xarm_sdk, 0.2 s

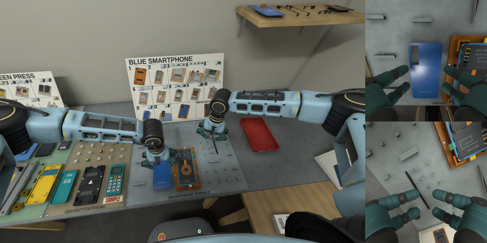R 464 -186 64, 0 1 -100, 46 89 1, 20, tips 19 -18 110, 19 18 109, -19 18 109, -19 -19 110. L 379 49 40, 0 0 -100, -1 -100 0, 61, tips 19 38 120, 19 -38 120, -19 -38 120, -19 38 120. Base. Head -8 50. Camera 131 -11 601, 64 -8 -77, -13 -99 0
right.set_servo_cartesian([463.8, -186.4, 63.7, 179.5, -0.5, 152.9])
right.set_gripper_position(149)
right.move_thumb(18.7, -17.9, 109.7)
right.move_index(18.6, 17.8, 109.5)
right.move_middle(-18.6, 18.3, 109.1)
right.move_ring(-18.6, -18.6, 109.6)
left.set_servo_cartesian([379.2, 48.6, 40.4, -179.9, -0.1, -0.6])
left.set_gripper_position(461)
left.move_thumb(18.6, 38.5, 120.0)
left.move_index(18.6, -38.3, 120.1)
left.move_middle(-18.6, -38.4, 120.1)
left.move_ring(-18.6, 38.4, 119.9)
base.move(0.0, 0.0, 0.0)
head.move(-7.5, 50.0)

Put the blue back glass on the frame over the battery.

right.set_servo_cartesian([488.9, -233.6, 70.0, 179.8, 0.0, 168.4])
right.move_thumb(18.6, -18.0, 109.6)
right.move_index(18.6, 17.9, 109.4)
right.move_middle(-18.6, 18.3, 109.0)
right.move_ring(-18.6, -18.7, 109.5)
left.set_servo_cartesian([378.9, 49.0, 39.6, -180.1, -0.2, -0.6])
left.set_gripper_position(464)
left.move_thumb(18.6, 38.3, 120.0)
left.move_index(18.6, -38.4, 120.2)
left.move_middle(-18.6, -38.4, 120.2)
left.move_ring(-18.6, 38.6, 120.1)
base.move(0.1, 0.0, 0.0)
